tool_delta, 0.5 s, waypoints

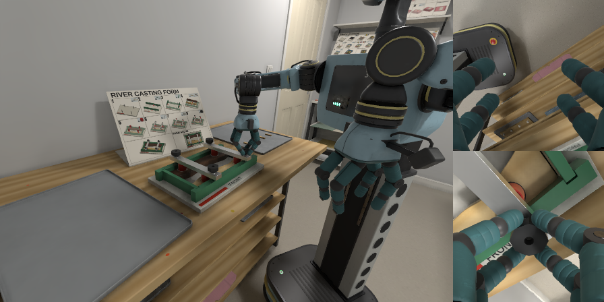R 75 278 671, 0 100 0, 98 0 21, 6, tips 19 -12 130, 19 10 130, -19 13 131, -19 -10 130. L 223 204 292, 0 100 0, -98 0 -17, 56, tips 19 36 131, 19 -36 131, -19 -36 131, -19 36 131. Base. Camera 376, 1 39 92, 100 -4 0

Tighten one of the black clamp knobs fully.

R500500500499500639494t500503500i500496499m500494498r500503499 L500500500500500500501i500500500m500500500r500500500 B500500500
